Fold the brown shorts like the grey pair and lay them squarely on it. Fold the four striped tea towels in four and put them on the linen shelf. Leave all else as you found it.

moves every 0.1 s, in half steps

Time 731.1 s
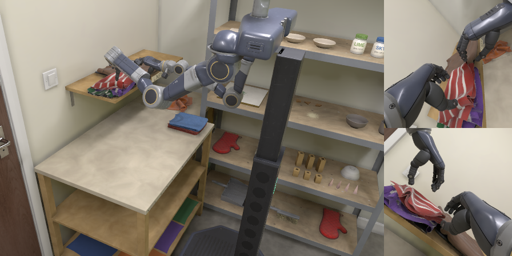C530 R442657654433568528432428514026t515526624i521567626m504568625r487568621l472569610e564668617 L418653634483591537507539408060t515491624i521416625m504415625r487415622l472413609e478637538

R520494497 L502506514506500500500
R516492498 L502510514502500501500
R516488500 L502514514
R518488499 L502516514
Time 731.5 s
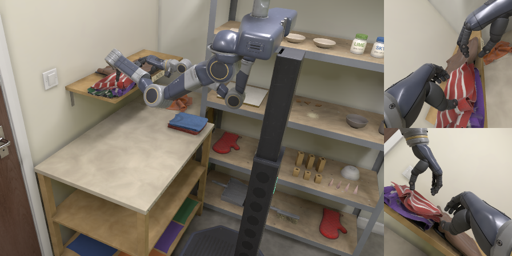C530 R445655654433568528432428514026t515526624i521567626m504568625r487568621l472569610e567668617 L418656638482591539506540409060t515491624i521416625m504415625r487415622l472413609e479637540

R518488499 L502514514
R516486500 L503512512
R517484502 L503514510
R517486502 L502514508
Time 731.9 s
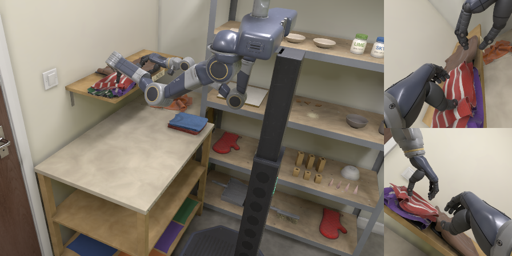C530 R449652655433568528432428514026t515526624i521567626m504568625r487568621l472569610e569668617 L418659640482591539507540409060t515491624i521416625m504415625r487415622l472413609e479636542

R513488501 L503512505
R509490502 L502508501
R506494500 L502504499
hold
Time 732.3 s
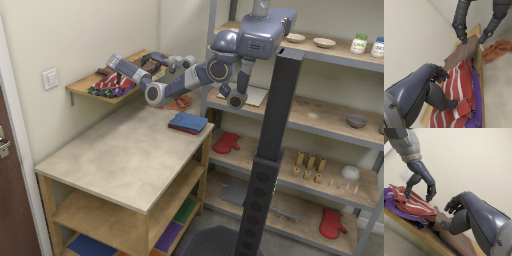C530 R450651655433568528432428514026t515526624i521567626m504568625r487568621l472569610e570668617 L418661641482590539506540409060t515491624i521416625m504415625r487415622l472413609e480636543

hold
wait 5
L500498494e495494495
L499498490
L498498486
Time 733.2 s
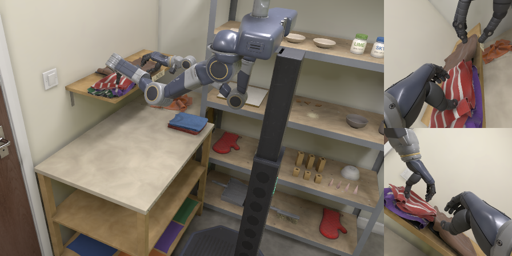C530 R450651655433568528432428514026t515526624i521567626m504568625r487568621l472569610e570668617 L417661640482590539507540409060t515491624i521416625m504415625r487415622l472413609e479636542

L500500484
L499498482
L497500482
L497500482
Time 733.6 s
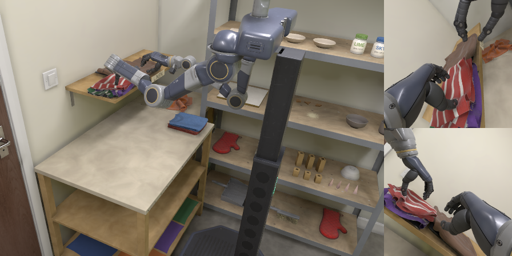C530 R450651655433568528432428514026t515526624i521567626m504568625r487568621l472569610e570668617 L416661637482590539507540409060t515491624i521416625m504415625r487415622l472413609e479637540

L498500484
L498498484
L497498482
L498498486
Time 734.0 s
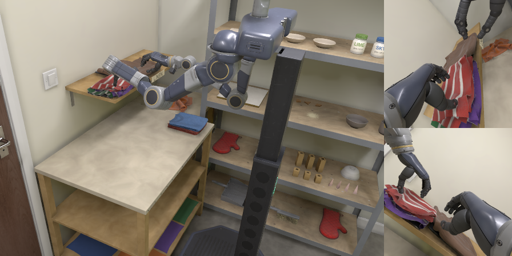C530 R450651655433568528432428514026t515526624i521567626m504568625r487568621l472569610e570668617 L415661634482590539507540409060t515490624i521416625m504415625r487415622l472413609e479638538

L501498489
hold
hold
hold
hold
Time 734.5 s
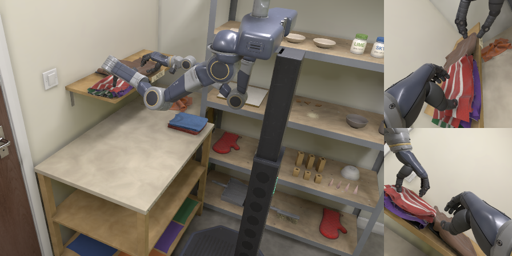C530 R450651655433568528432428514026t515526624i521567626m504568625r487568621l472569610e570668617 L415661632482590539506540409060t515490624i521416625m504415625r487415622l472413609e479638538

hold
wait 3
R505498497t500493500i500506500m500506500r500507500l501507500 L502488499t500507500i500494500m500494500r500494500l501497499
R509496496t500485500i500515500m500515500r500515500l501514500 L502476499t500515500i500485500m500485500r500486500l500490497
R513492495t500477500i500522500m500517501r500522500l500518500 L503464497t500517500m500484500r500486499l500488496
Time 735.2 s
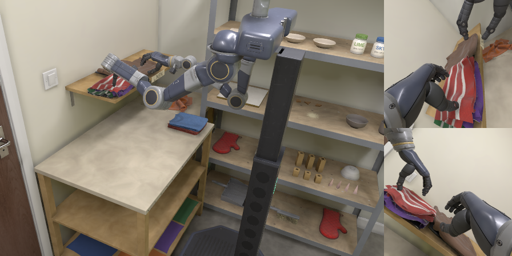C530 R451650655433568528432428514044t515517624i521577626m504577625r487577622l473579610e570668617 L415658633482590539506540409080t515500625i521406626m504406626r487406622l473407608e479638538

R517490494t500474500i500526500m500521501r500521501l500520497 L505456497i500492500r500489499
R518490491t500481500i500521499m500522499r500521500l500516495 L509452494i500495500r500494500l500494497
R518490491t500487499m500516499l500511495 L511452487
R518492491m500509499l500507497 L516458481
